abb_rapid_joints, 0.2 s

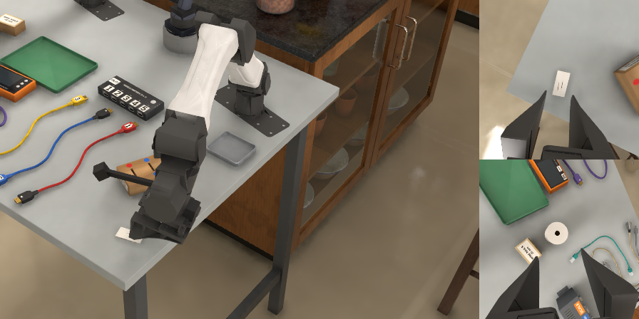R joints -28 -4 114 60 65 69, 351 -333 926, 33 30 -90, 94 -13 30, 75. L joints -30 42 71 67 77 89, 489 451 836, 12 -19 -97, -88 -48 -2, 44. Camera 1087 1281 1912, -54 -52 -66, -73 68 5
T_ROB_R: MoveAbsJ [-28.2,-3.8,114.5,59.9,65.5,68.9], vmax, fine, tool0;
T_ROB_R: g_MoveTo 75.0;
T_ROB_L: MoveAbsJ [-29.7,41.5,70.7,66.9,76.9,89.2], vmax, fine, tool0;
T_ROB_L: g_MoveTo 43.9;

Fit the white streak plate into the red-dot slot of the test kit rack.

T_ROB_L: MoveAbsJ [-33.7,43.0,72.5,65.4,66.0,84.6], vmax, fine, tool0;
T_ROB_L: g_MoveTo 43.8;
